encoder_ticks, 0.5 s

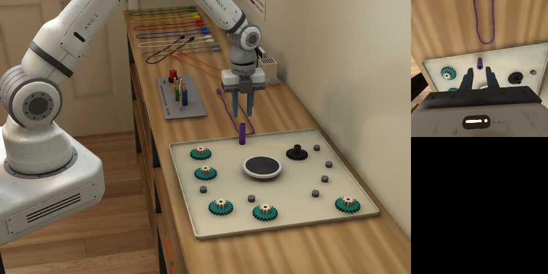R joints 8 40 98 1 41 112, 618 -79 106, 1 1 -100, 85 -52 0, 28. Torso joints 580. Base. Camera -367 -1116 837, 55 67 -49, 77 -64 -1
2142,2507,3164,2059,2515,3328,28,580,0,0,2048

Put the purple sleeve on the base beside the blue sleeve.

2146,2517,3162,2052,2508,3330,28,580,0,0,2048
